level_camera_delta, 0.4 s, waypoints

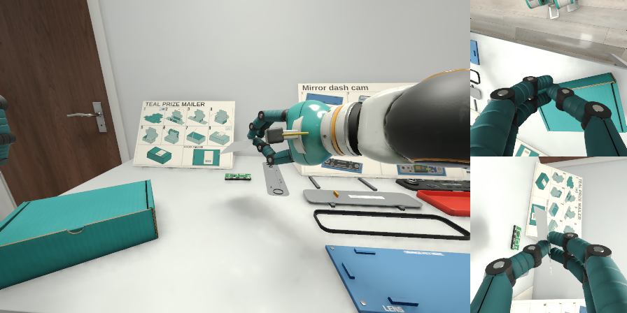R 46 71 331, -51 24 82, -12 -97 20, 0, tips 0 -6 145, 12 7 146, -12 7 146. L -255 50 159, 37 93 1, -93 37 -4, 0, tips 0 6 145, 12 -3 146, -12 -3 146. Base. Head -17 18. Camera 266, 0 31 95, 100 0 0

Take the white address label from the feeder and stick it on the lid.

R501500500t500509495i500491495m500491496 L500500500t500499500i500502500m500502500 B515542519 E501500
